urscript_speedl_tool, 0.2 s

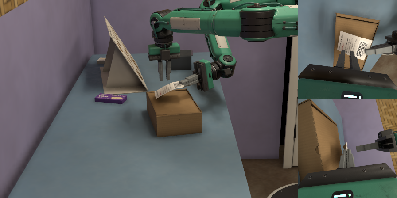R 107 588 1667, -83 13 -54, -14 -99 -1, 0. L 37 554 1650, 0 100 1, 99 -1 12, 14. Base. Camera 727, -1 36 93, 100 4 0

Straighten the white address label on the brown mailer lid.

speedl(in_tool([0.000, 0.000, 0.000, 0.00, 0.00, 0.00]), a=5) # right
rq_move(254) # right
speedl(in_tool([0.000, 0.000, 0.000, 0.00, 0.00, 0.00]), a=5) # left
rq_move(223) # left
set_base([0.000, 0.000, 0.00])
